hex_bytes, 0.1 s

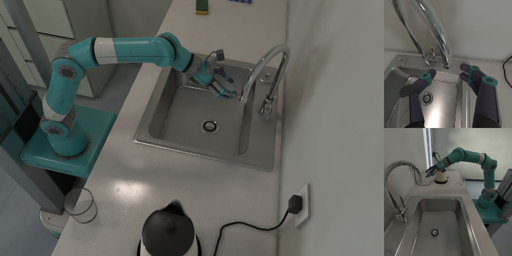R 145 616 600, 85 53 -3, -4 0 -100, 42, tips 0 -29 122, 10 27 123, -10 27 123. Camera 1791, 4 81 59, 100 -5 0

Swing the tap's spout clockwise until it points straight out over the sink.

8027F9863800800800BE3800800800800800800800800800
